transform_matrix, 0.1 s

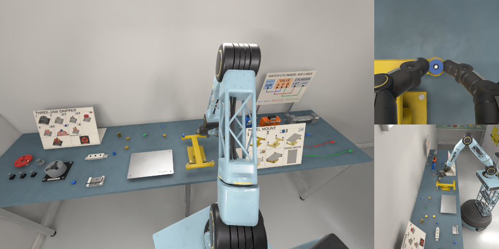R 702 -281 97, 47 -17 -87, -34 -94 0, 17, tips 0 -22 176, 30 107 170, 0 18 178, -30 107 170. Base. Camera 17 169 928, 68 -30 -68, -40 -92 0
matrix: 0.814 -0.338 0.472 0.702 -0.293 -0.941 -0.169 -0.281 0.501 0.000 -0.865 0.097; gripper: 0.017; thumb: 0.000 -0.022 0.176; index: 0.030 0.107 0.170; middle: 0.000 0.018 0.178; ring: -0.030 0.107 0.170
base: 0.000 0.000 0.000

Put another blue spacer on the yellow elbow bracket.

matrix: 0.814 -0.338 0.472 0.702 -0.293 -0.941 -0.169 -0.281 0.501 -0.001 -0.865 0.097; gripper: 0.018; thumb: 0.000 -0.023 0.176; middle: 0.000 0.019 0.178
